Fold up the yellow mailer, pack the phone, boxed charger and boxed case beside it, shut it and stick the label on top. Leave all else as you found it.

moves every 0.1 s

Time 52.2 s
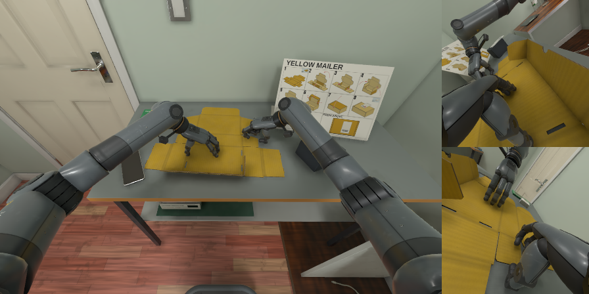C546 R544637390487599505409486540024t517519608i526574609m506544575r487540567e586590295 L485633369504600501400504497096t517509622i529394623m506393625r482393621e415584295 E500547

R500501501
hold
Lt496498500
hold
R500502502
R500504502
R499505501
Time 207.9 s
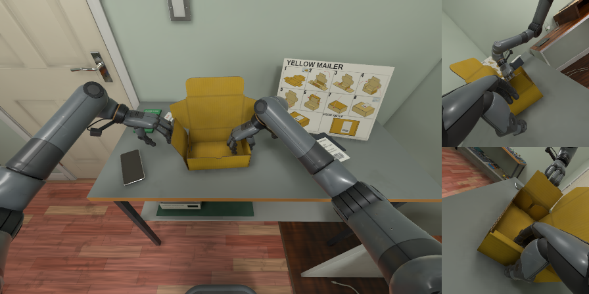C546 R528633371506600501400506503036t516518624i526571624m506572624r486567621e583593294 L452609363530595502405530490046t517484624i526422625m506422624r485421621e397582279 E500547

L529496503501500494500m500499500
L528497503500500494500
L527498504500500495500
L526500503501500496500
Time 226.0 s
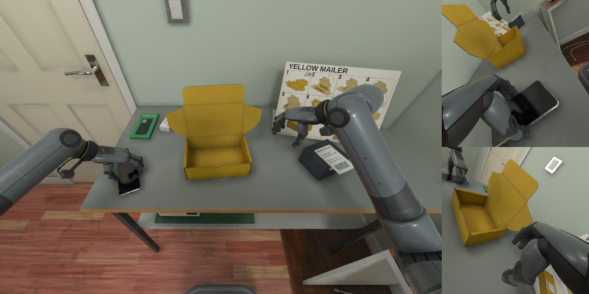C547 R560600356494600506438492578060t517509624i527585625m506585625r484585621e606601265 L419632344501600500410501456070t516497623i527411625m506411624r487460562e383579249 E500547

Lt502478499r500500497
hold
Lr500499498
L500500500500500500500
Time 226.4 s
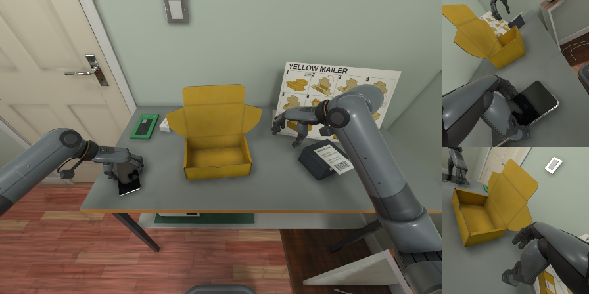C547 R560600356494600506438492578060t517509624i527585625m506585625r484585621e606601265 L419632344501600500410501456070t516497623i527411625m506411624r487459558e383579249 E500547

L500501500
L501501500501500499500r500499499
hold
hold
L500500500500500499500
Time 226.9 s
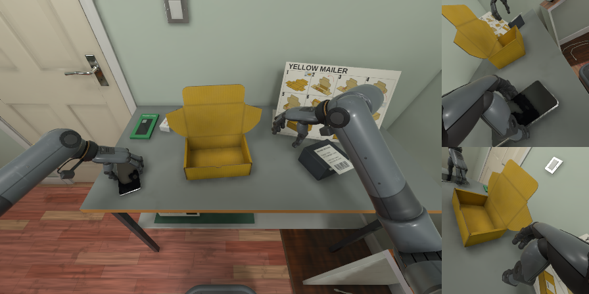C547 R560600356494600506438492578060t517509624i527585625m506585625r484585621e606601265 L419632344501600501410501456070t516497623i527411625m506411624r487458557e383579249 E500547

hold
hold
L501499500
L500495500
L500490500500500500500
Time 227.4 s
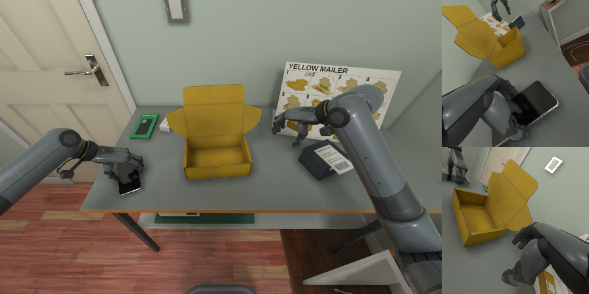C547 R560600356494600506438492578060t517509624i527585625m506585625r484585621e606601265 L419632344502600501410502456070t516497623i527411625m506410624r487458557e383579249 E500547

L500483500
L500475500
L500467500
L501463500
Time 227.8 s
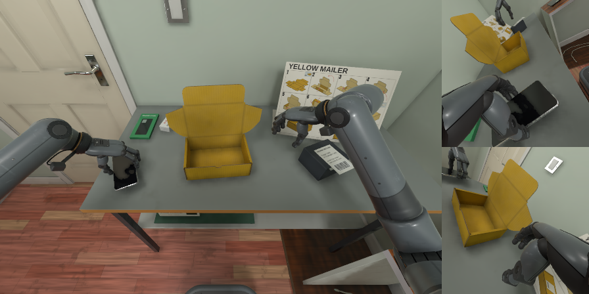C547 R560600356494600506438492578060t517509624i527585625m506585625r484585621e606601265 L419622344502600501410502456069t516497623i527411625m506410624r487458557e381575248 E500547

L504461501500497500500
L509463501499494500500
L520474502500489500500
L529486504500484500500
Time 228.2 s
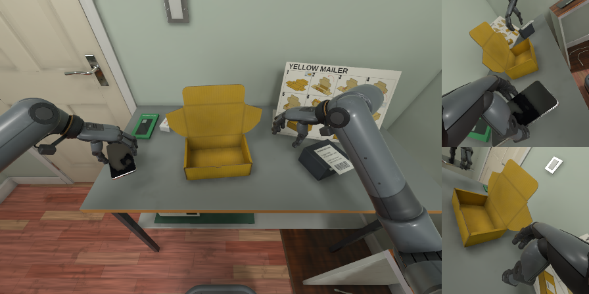C547 R560600356494600506438492578060t517509624i527585625m506585625r484585621e606601265 L424607344501600501415501447069t516497623i527411625m506410624r487458557e380569249 E500547

L532495504500482500500
L532498505500481500500
L532499504500481500500
L532499504501482500500
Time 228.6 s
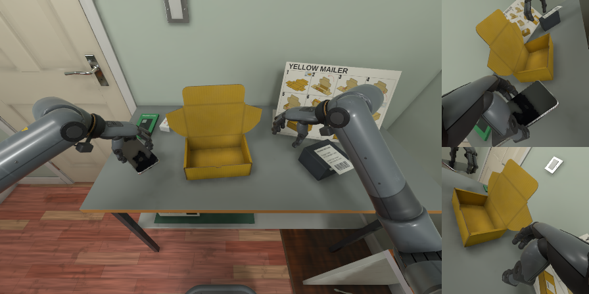C547 R560600356494600506438492578060t517509624i527585625m506585625r484585621e606601265 L438606346500600500433500426069t516497623i527411625m506410624r487458557e380568251 E500547

L533498504501482499500
L533498504500482499500
L532499504500482500500
L533499504501482500500
